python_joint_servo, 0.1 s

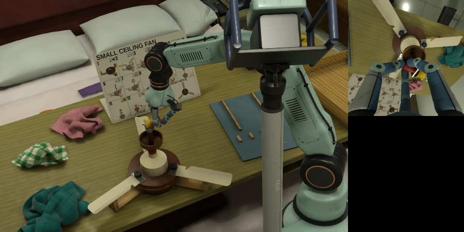R joints -41 17 87 -4 66 -32, 385 342 278, 2 7 -100, 26 96 7, 10, tips 0 -12 145, 11 4 146, -14 6 146. Torso joints 266. Base. Camera -707 728 1290, 70 -28 -65, -42 -91 -6
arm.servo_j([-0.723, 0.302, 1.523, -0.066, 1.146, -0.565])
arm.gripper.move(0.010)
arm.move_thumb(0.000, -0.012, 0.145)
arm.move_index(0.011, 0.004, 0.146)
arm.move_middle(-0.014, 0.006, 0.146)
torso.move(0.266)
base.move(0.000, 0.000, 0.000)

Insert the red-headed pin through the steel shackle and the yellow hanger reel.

arm.servo_j([-0.724, 0.303, 1.522, -0.066, 1.145, -0.564])
arm.gripper.move(0.000)
arm.move_thumb(0.000, -0.008, 0.143)
arm.move_index(-0.001, 0.001, 0.140)
arm.move_middle(-0.003, 0.003, 0.141)
